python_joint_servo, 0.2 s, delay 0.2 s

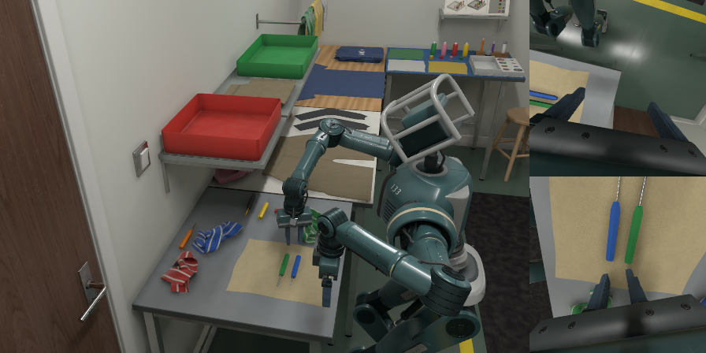R joints 104 6 -106 88 -75 76 -32, 429 42 68, 0 0 -100, 94 35 0, 29. L joints 25 108 -7 131 -65 93 -143, 280 360 181, 0 0 -100, 0 100 0, 110. Torso joints 297. Base. Camera 207 1336 1095, 21 -84 -51, -97 -22 -3
right.servo_j([1.818, 0.104, -1.853, 1.539, -1.306, 1.327, -0.561])
right.gripper.move(0.029)
left.servo_j([0.428, 1.888, -0.116, 2.287, -1.138, 1.619, -2.501])
left.gripper.move(0.110)
torso.move(0.297)
base.move(0.000, 0.000, 0.000)

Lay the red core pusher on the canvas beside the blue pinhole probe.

right.servo_j([1.834, 0.253, -1.850, 1.615, -1.316, 1.349, -0.926])
right.gripper.move(0.032)
left.servo_j([0.428, 1.889, -0.114, 2.286, -1.136, 1.621, -2.502])
